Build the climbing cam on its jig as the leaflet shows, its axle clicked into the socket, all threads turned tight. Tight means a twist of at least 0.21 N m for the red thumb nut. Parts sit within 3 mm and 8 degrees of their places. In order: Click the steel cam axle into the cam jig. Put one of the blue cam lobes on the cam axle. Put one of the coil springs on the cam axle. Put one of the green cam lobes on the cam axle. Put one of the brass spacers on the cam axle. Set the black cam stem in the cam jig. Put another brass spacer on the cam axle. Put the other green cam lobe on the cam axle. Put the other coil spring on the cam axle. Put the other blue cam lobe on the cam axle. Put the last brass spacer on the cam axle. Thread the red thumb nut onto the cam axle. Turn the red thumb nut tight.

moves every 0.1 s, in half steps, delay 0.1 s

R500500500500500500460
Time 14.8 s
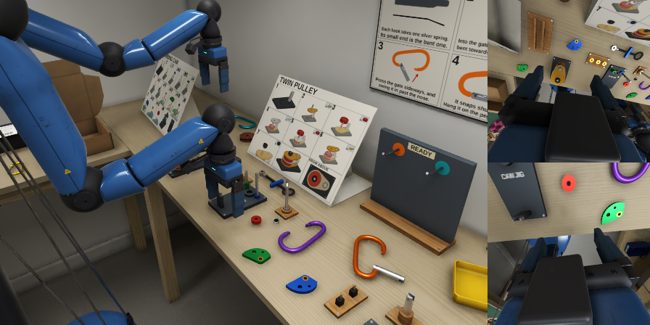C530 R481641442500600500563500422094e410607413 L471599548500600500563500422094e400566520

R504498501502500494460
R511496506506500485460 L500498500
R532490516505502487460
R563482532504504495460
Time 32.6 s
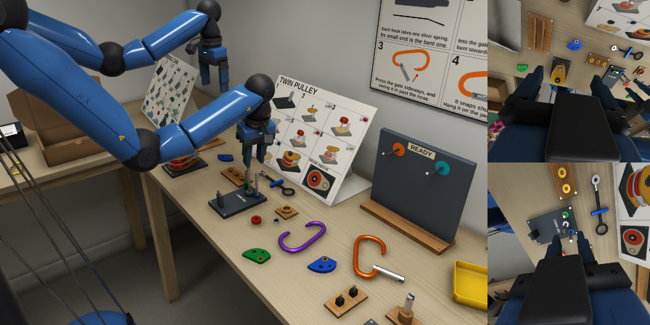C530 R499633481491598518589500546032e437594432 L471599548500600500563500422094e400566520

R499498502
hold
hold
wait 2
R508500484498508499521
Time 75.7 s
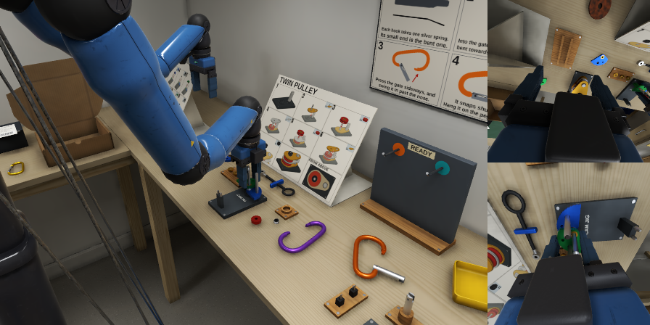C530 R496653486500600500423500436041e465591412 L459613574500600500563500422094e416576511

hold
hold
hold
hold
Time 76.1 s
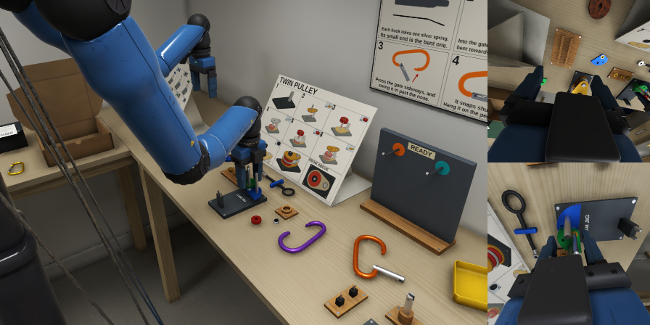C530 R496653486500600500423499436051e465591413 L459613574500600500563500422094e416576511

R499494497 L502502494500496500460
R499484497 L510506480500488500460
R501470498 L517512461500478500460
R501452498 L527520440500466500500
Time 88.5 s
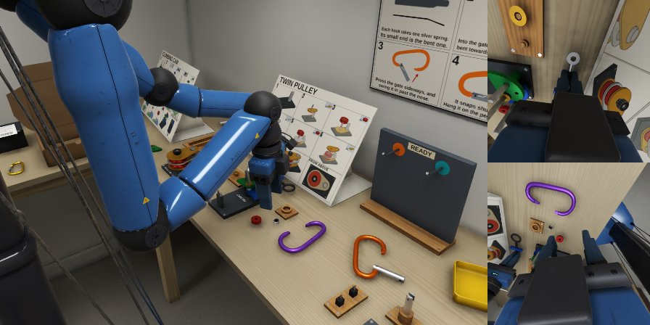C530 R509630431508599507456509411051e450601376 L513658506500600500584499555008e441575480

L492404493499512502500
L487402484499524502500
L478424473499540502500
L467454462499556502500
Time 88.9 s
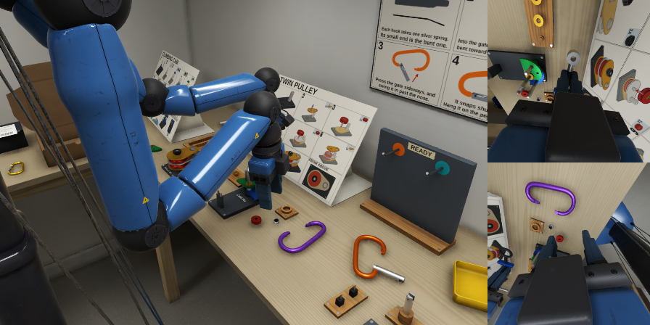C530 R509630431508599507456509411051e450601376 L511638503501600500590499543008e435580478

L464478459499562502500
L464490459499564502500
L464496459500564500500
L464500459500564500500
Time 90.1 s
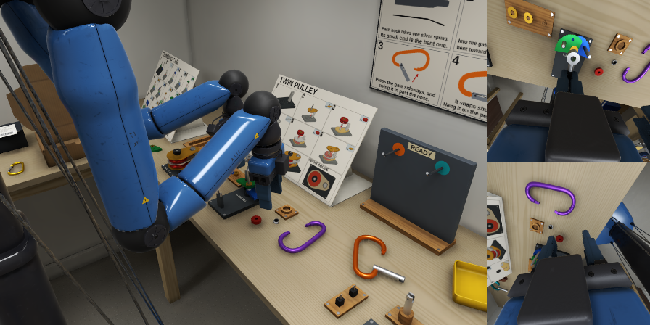C530 R509630431508599507456509411051e450601376 L488633478500600500561500421008e413595465

L494500493499510502500
L497498497498506499500
hold
L500500500500500500500
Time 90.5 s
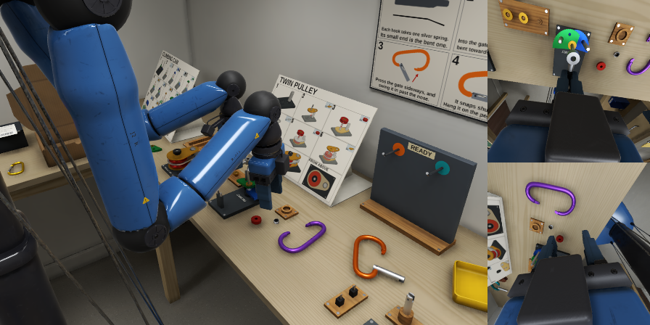C530 R509630431508599507456509411051e450601376 L487633476501600500555500417008e411596464

hold
hold
hold
L500504500
L502512501
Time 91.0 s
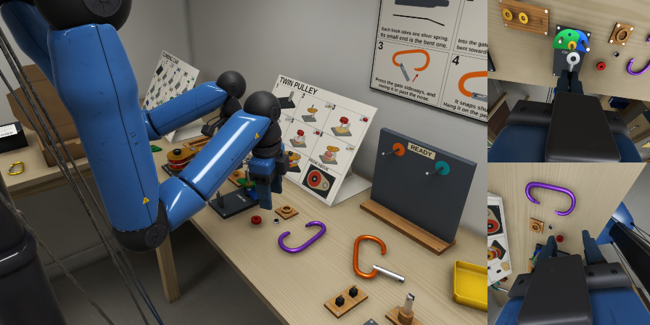C530 R509630431508599507456509411051e450601376 L487634476500600500556500417008e411596464

L500520500
L500526500
L500538500
L500550500
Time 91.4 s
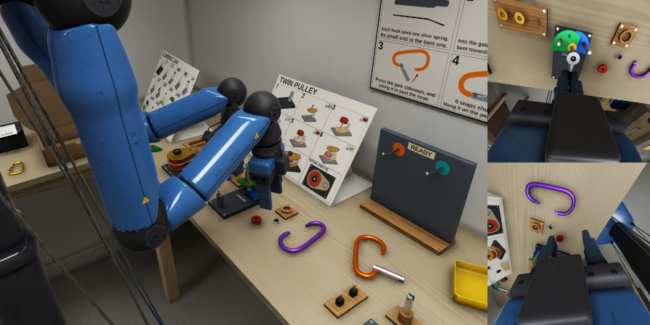C530 R509630431508599507456509411051e450601376 L488638476500600500556500417008e410596464

L499548502
L499540502
L500530500
L500520500
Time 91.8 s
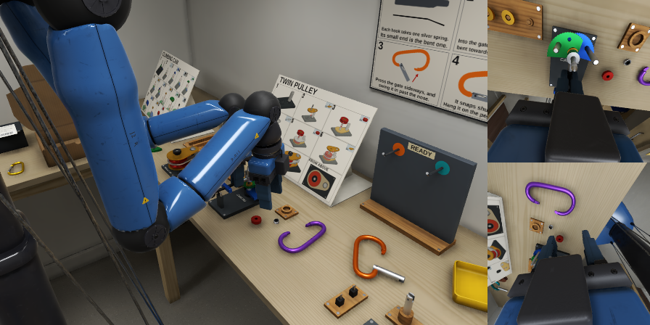C530 R509630431508599507456509411051e450601376 L488648476500600500555500417008e409596463

L500510500
hold
hold
L500500500500500500511
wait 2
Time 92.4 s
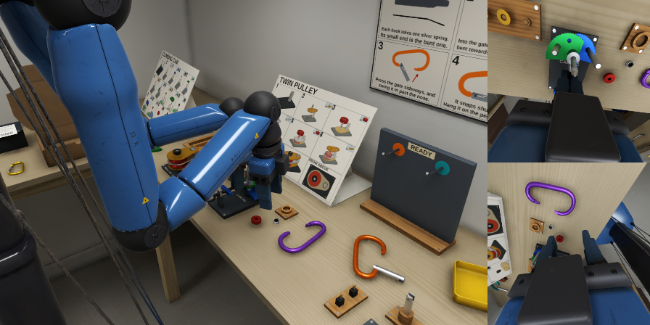C530 R509630431508599507456509411051e450601376 L488651476500600500555500417008e409597463

hold
hold
L500500500
L500490500
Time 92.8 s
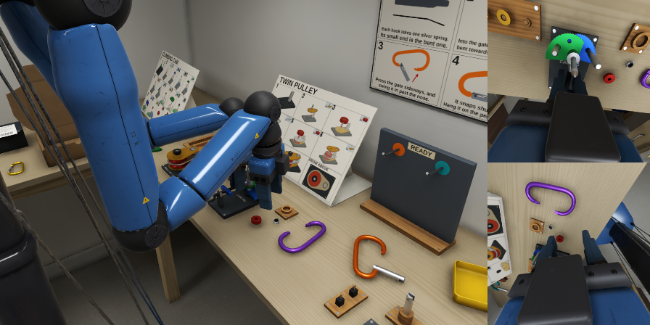C530 R509630431508599507456509411051e450601376 L488651476500600500555500417019e409597463

L500470500
L500442500
L500414500
L498418510500512500513
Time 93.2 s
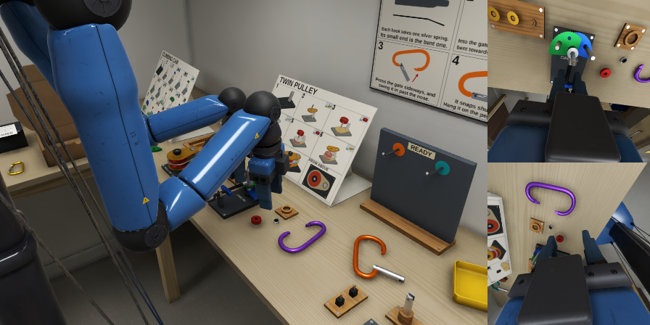C530 R509630431508599507456509411051e450601376 L488641477501600500555500417019e409596463

L498446529500536500500
L497476542499554502500
L498498546499562502500
L497510548502562501500
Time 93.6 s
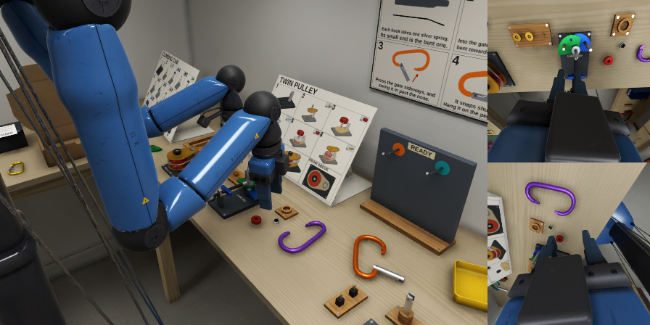C530 R509630430508599507456509411051e450601376 L487631482501600500534499406019e412595466

L496512550502562501500
L497512548500564500500
L497512548501564498500
L495514547500564500500
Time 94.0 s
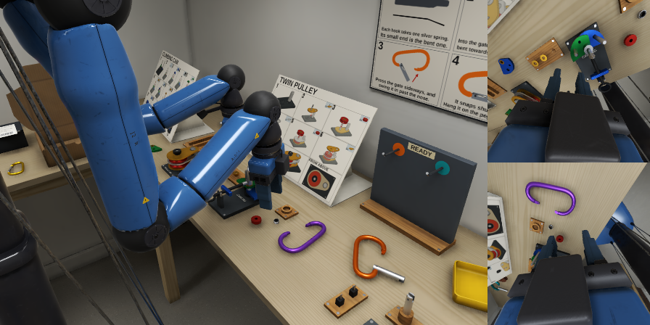C530 R509630431508599507456509411051e450601376 L487634494500600500480500402032e413595469

L497514548500564500500
L497518548502564501500
L497528548503564499500
L496540544501556498500
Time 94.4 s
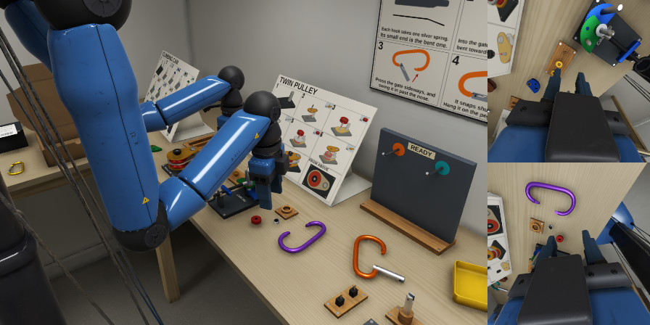C530 R509630431508599507456509411051e450601376 L486638505500600500437500423032e414594473

L498550533500542500500
L499548521500528500500
L498536510501514498500
L499520502
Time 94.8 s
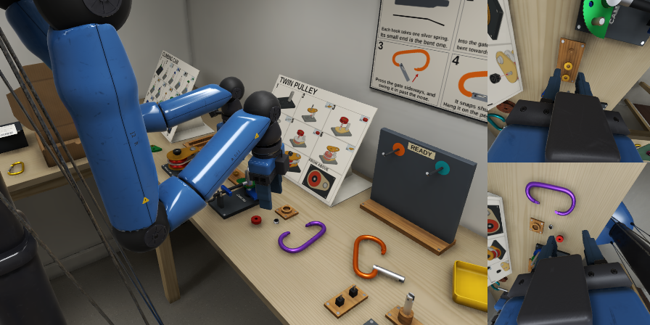C530 R509630431508599507456509411051e450601376 L485649511500600499417500444032e414593476

L500510500502500501500
L500506500
L501502498
hold
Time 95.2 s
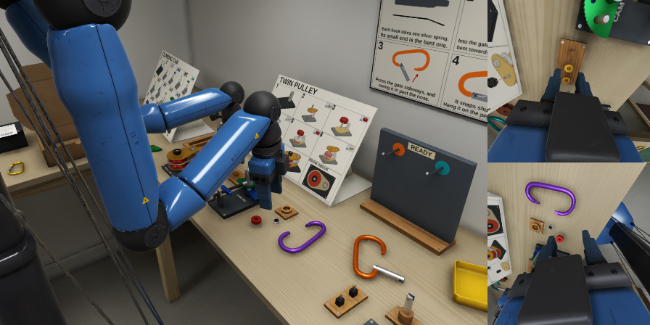C530 R509630431508599507456509411051e450601376 L486651511500600500417500444032e414593476

hold
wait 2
L500512500
L500526500
L500532500
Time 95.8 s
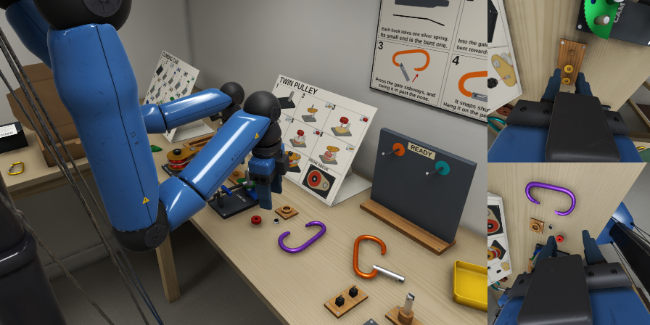C530 R509630431508599507456509411051e450601376 L486652511500600500417500444032e414593475

L500530500
L500522500
L500514500
L500508500
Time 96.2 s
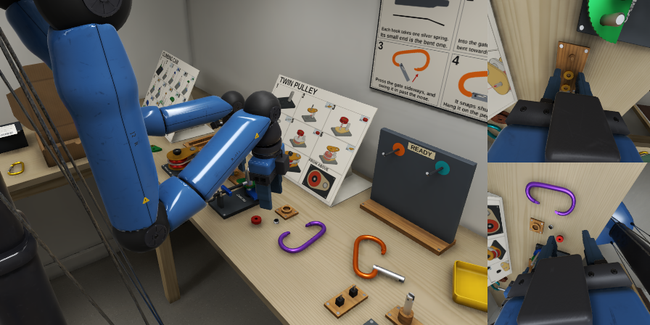C530 R509630431508599507456509411051e450601376 L486659511500600500417500444032e414593476

L500504500
hold
hold
L500500500500500500479
hold
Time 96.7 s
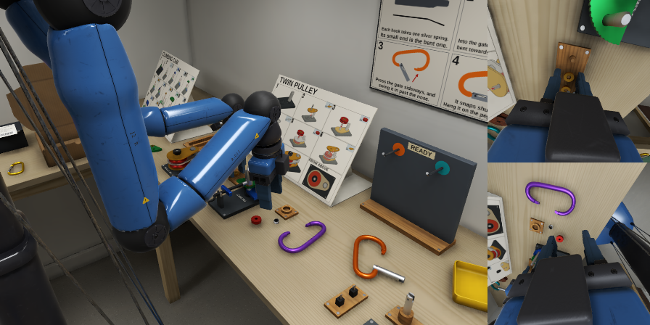C530 R509630431508599507456509411051e450601376 L486660511500600500417500444032e415593476

hold
hold
hold
hold
L500496500
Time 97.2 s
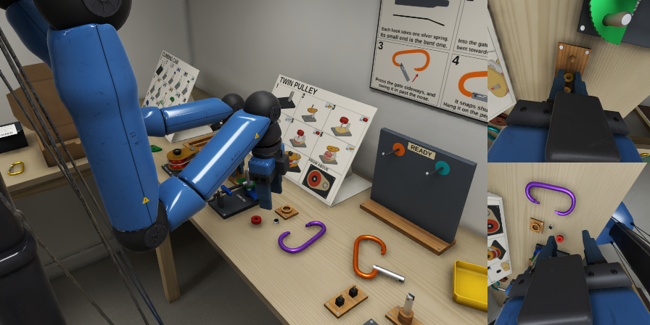C530 R509630431508599507456509411051e450601376 L486660511500600500417500444019e415593476

L500484500
L500468500
L498446499
L499428497
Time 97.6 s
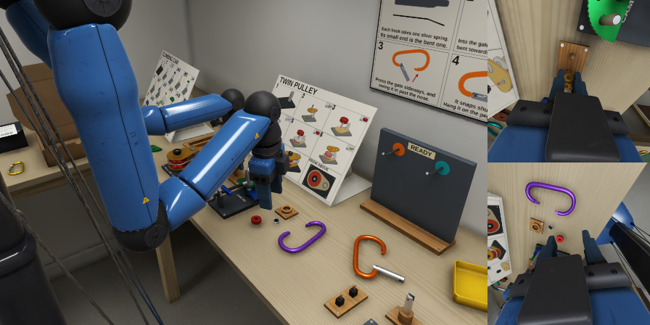C530 R509630431508599507456509411051e450601376 L486655511500600500417500444019e414593476

L504416491
L508412478
L516434451
L526460424
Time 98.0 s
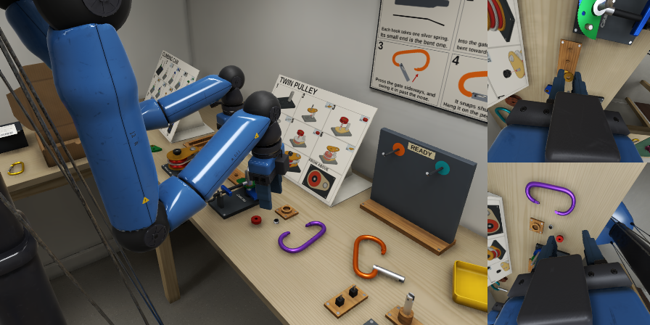C530 R509630431508599507456509411051e450601376 L487637508501600501417501444019e415593475

L531482411
L532494414
L526500431
L517500449
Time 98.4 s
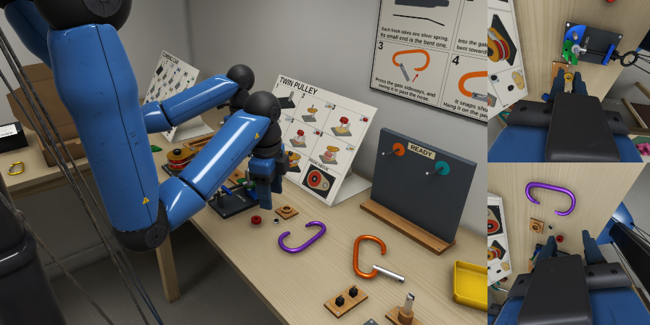C530 R509630431508599507456509411051e450601376 L493634491500600501417500444019e418592469

L510500467
L507500481
L504500489
L500500494
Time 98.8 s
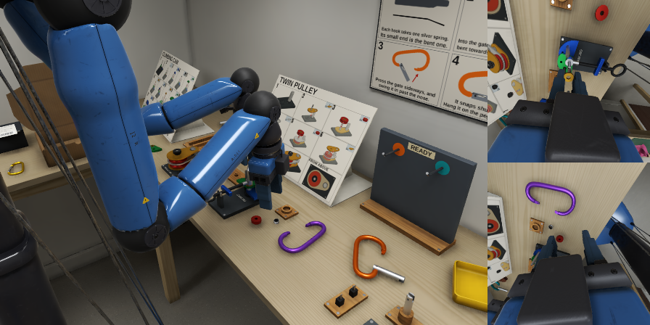C530 R509630431508599507456509411051e450601376 L496634483500600500417500444019e419592467

hold
L501500498
hold
hold
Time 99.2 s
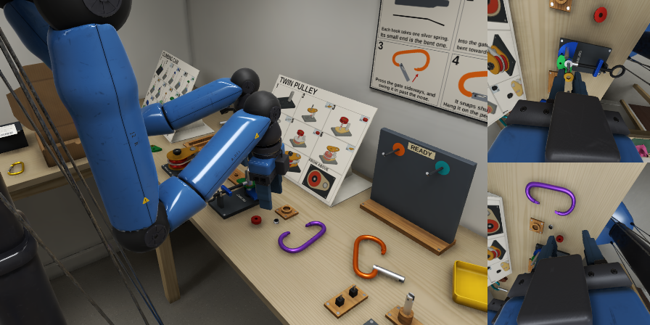C530 R509630431508599507456509411051e450601376 L496634482500600500417500444019e419592467

hold
L499504502
L500512500
L498520499
L498526499
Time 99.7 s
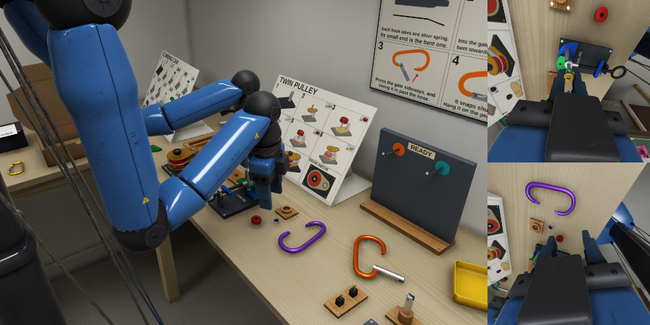C530 R509630431508599507456509411051e450601376 L496636482500600500417500444019e419592467

L500540500
L500550500
L500544500
L500528500
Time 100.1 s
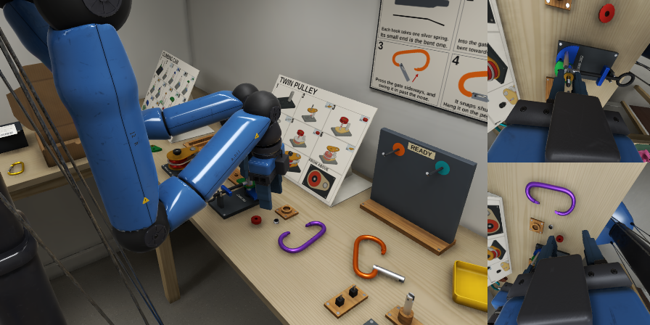C530 R509630431508599507456509411051e450601376 L496645482500600500417500444019e418593466

L500514500
hold
hold
L498500499500500500510
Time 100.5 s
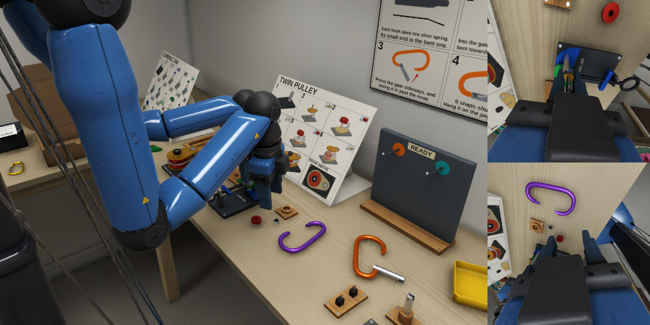C530 R509630431508599507456509411051e450601376 L496648482500600500417500444019e418593466

L500500500500500500508
hold
hold
hold
hold
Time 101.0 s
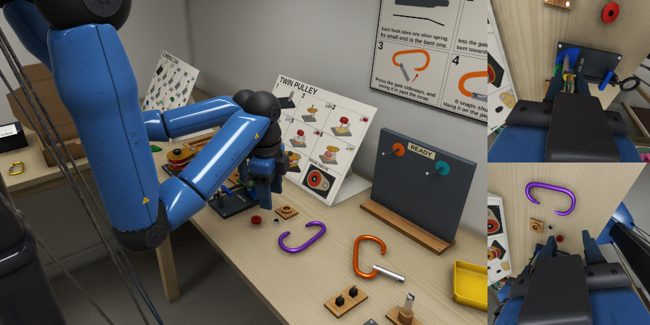C530 R509630431508599507456509411051e450601376 L496648482500600500417500444027e418593466

L500496500
L500482500
L500466500
L500442500
L494428504500500500527
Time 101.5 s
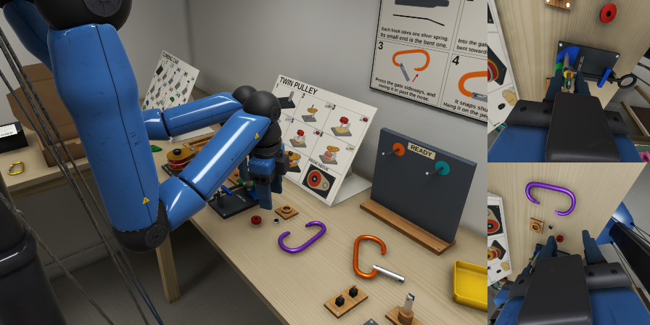C530 R509630431508599507456509411051e450601376 L496645482500600500417500444027e418593466

L474438524500498500500
L448460547500496500500
L432486562500496500500
L423502567501496498500
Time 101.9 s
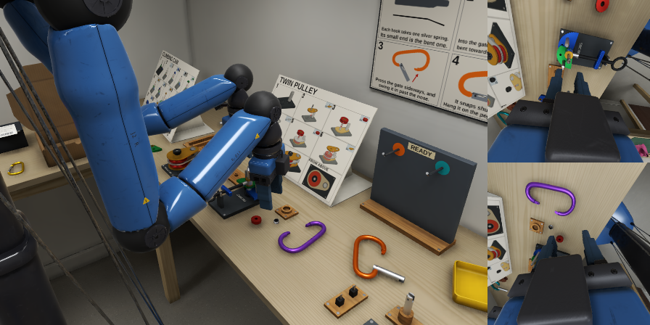C530 R509630430508599507456509411051e450601376 L490631487501600500418501443027e415594468

L422508571504494491500
L422508571507494488500
L423508569507494492500
L423508569504494500500
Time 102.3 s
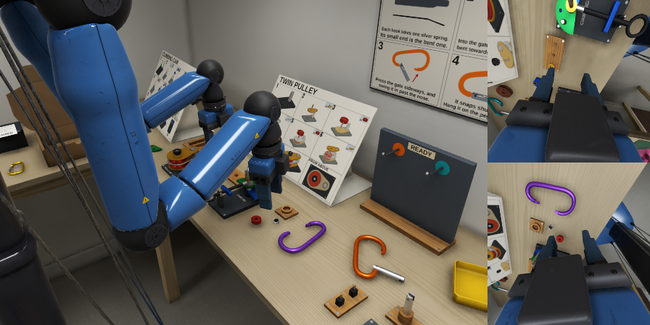C530 R509630431508599507456509411051e450601376 L474632503507600502420507440054e401598469

L424510572501494503500
L424508572500494504500
L424508572496494509500
L424508572491494512500
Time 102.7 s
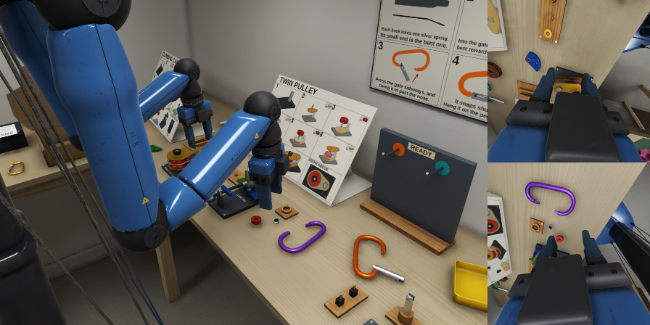C530 R509630430508599507456509411051e450601376 L457634519507600504423508437054e393600469

L421508573492494510500
L421508573498494506500
L424508572501494503500
L424506572502494501500
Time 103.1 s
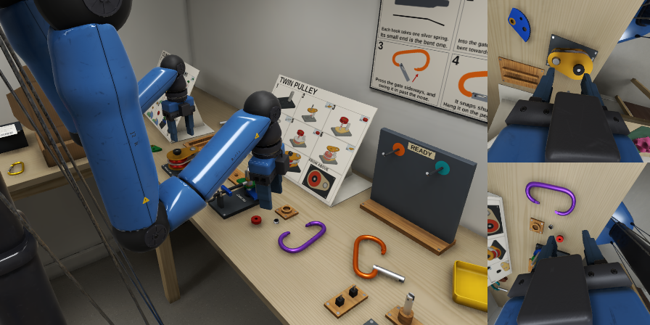C530 R509630431508599507456509411051e450601376 L442635533501600499425500433054e392599474

L422506571502494501500
L422508571502494501500
L423508574501494503500
L424512572499494502500
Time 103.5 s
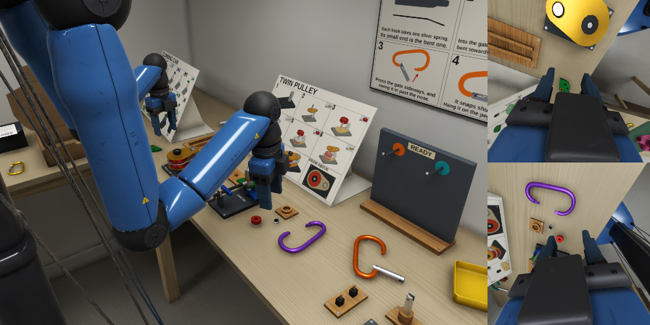C530 R509630431508599507456509411051e450601376 L422637550501600500429501430054e390598480

L430528568500494500500
L439544560502494501500
L459552540
L478552519
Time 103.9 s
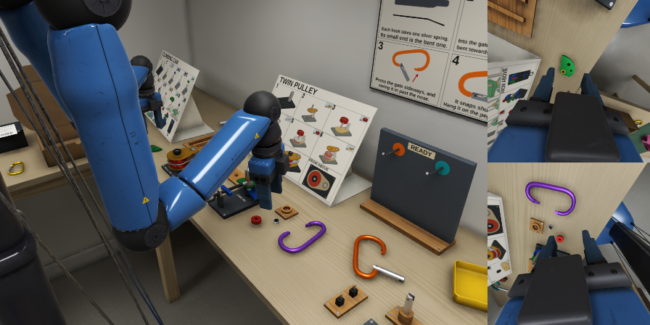C530 R509630431508599507456509411051e450601376 L407644565501600499432500426054e388596489

L491540507
L499526504
L502514501
L500508500500498500500
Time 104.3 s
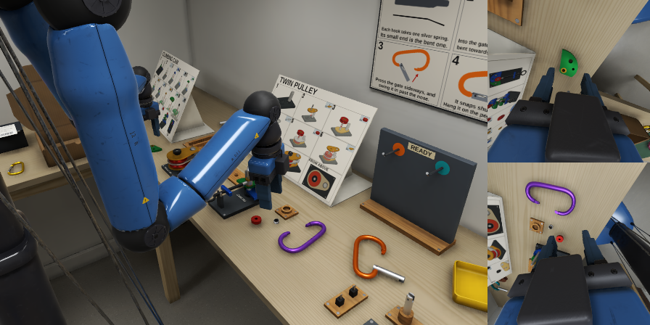C530 R509630431508599507456509411051e450601376 L404653568500600500432500426054e387595490

hold
L500500500
hold
hold
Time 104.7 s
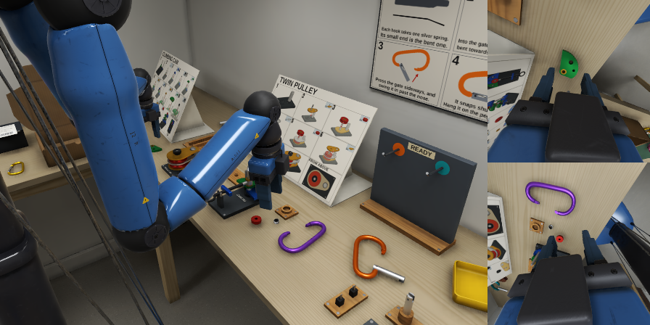C530 R509630431508599507456509411051e450601376 L404654568500600500433500426054e387595490

hold
L500514500500502500500
L500528500500504500500
L498534499
L498534499
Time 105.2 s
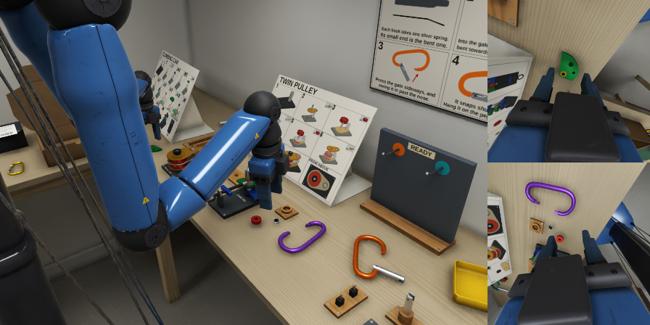C530 R509630431508599507456509411051e450601376 L404657568500600500432500427054e387595490

L500526500
L500516500
L500508500
L500504500500500500479
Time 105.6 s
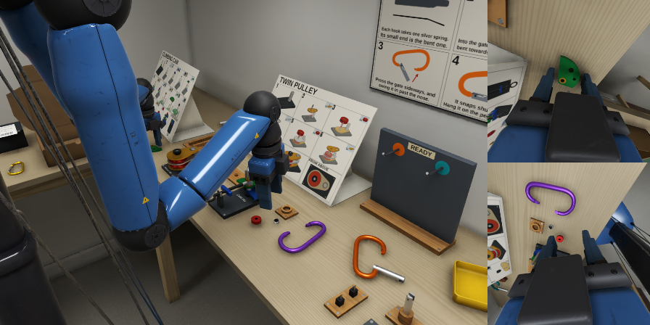C530 R509630431508599507456509411051e450601376 L404663568500600500432500427054e387595490

L500502500
hold
hold
hold
hold
